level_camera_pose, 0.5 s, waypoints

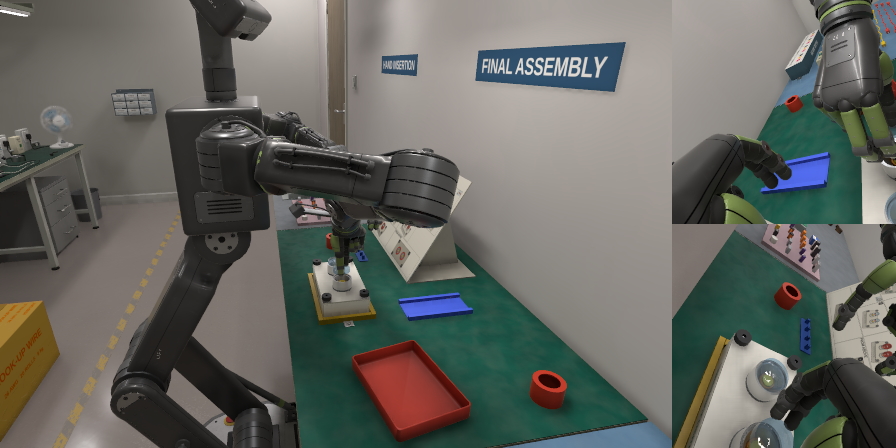R 8 453 878, 0 100 0, 9 1 100, 35, tips 15 20 124, 24 70 125, 6 69 125, -10 43 56, -22 41 51. L 66 405 1013, 10 95 -30, -60 30 74, 68, tips 15 -5 125, 24 -88 125, 6 -89 125, -10 -40 66, -22 -39 59. Base. Camera 564, 0 37 93, 100 1 0
R502613469500600500509501600035t500500500i500500500m500500500r500500500l500500500 L517601503510595470440530574068t500500500i500500500m500500500r500500500l500500500 B500500500

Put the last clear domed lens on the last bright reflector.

R503618470501600502509498600020t501511498i499493498m500496499r500499500 Lt500499500l501500500
